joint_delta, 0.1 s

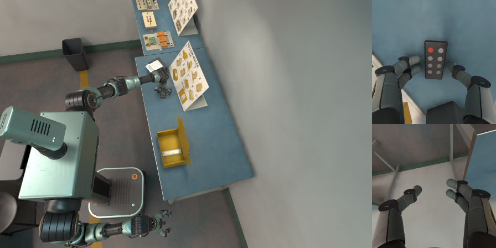R joints -15 9 130 6 -82 -85, 441 -259 949, 53 0 -85, 0 100 -1, 47, tips 0 -33 146, 12 32 147, -12 32 147. L joints 16 45 48 41 -73 -33, 420 644 817, 1 7 -100, -100 9 -1, 51, tips 0 34 145, 12 -34 146, -12 -34 146. Torso joints 810. Base. Camera 433 -237 2167, 10 41 -91, 100 -6 8

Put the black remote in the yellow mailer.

R501498499498499498501t500500500i500500500m500500500 L504496493494502498502t500501500i500500501m500499500 B500500500
